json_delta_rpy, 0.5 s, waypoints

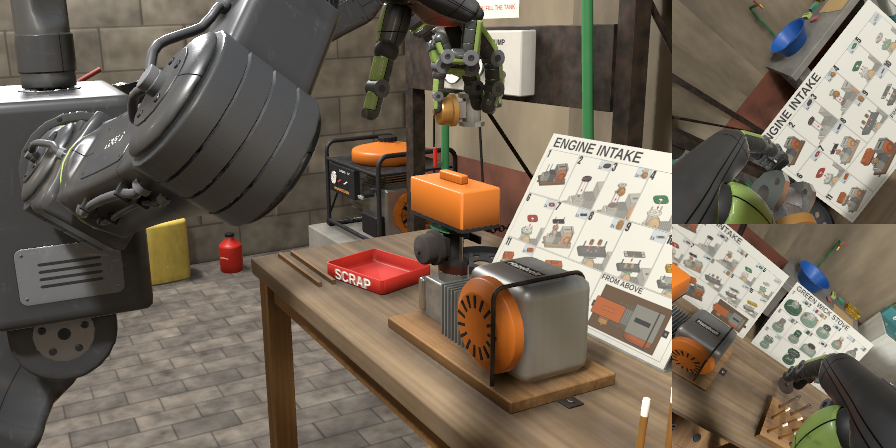R 350 -318 398, 0 0 -100, 100 0 0, 96, tips 15 -12 123, 23 106 124, 6 106 125, -10 40 67, -21 39 60. L 664 136 342, 8 8 -99, -97 24 -6, 83, tips 16 1 125, 24 -97 126, 6 -97 125, -10 -43 56, -22 -42 51. Base. Camera 6 -954 474, 35 90 -26, 93 -37 -4

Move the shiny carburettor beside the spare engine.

{"right": {"position": {"x": 0.2, "y": -0.5, "z": -0.2}, "thumb": {"thumb_x": -0.1, "thumb_y": 0.3, "thumb_z": 0.1}, "index": {"index_x": -0.6, "index_y": 0.1, "index_z": 0.0}, "middle": {"middle_x": -0.7, "middle_y": 0.0, "middle_z": 0.0}, "ring": {"ring_x": -0.1, "ring_y": 0.1, "ring_z": -0.1}, "little": {"little_x": -0.3, "little_y": 0.2, "little_z": 0.6}}, "left": {"position": {"x": -2.6, "y": -2.4, "z": -191.5}, "rotation": {"roll": 0.5, "pitch": 1.0, "yaw": -34.0}, "grip": 0.71, "thumb": {"thumb_x": 1.8, "thumb_y": -42.9, "thumb_z": -4.6}, "index": {"index_x": -1.3, "index_y": 20.2, "index_z": 1.9}, "middle": {"middle_x": -0.6, "middle_y": 21.9, "middle_z": -2.0}, "ring": {"ring_x": -0.3, "ring_y": 0.6, "ring_z": 0.1}, "little": {"little_x": 0.7, "little_y": 0.5, "little_z": 0.5}}}
